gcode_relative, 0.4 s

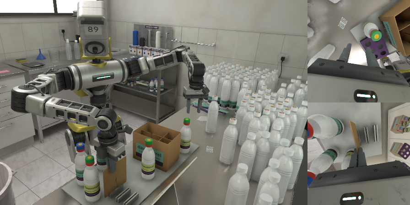R 510 -179 136, -2 7 -100, 97 26 0, 2. L 444 319 218, 0 0 -100, -50 -87 0, 44. Base. Camera 1136 -494 687, -72 58 -38, 62 79 3

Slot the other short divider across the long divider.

T1 G91 G1 X0.0 Y-0.1 Z77.9 A0.0 B0.0 C0.0 S0.0
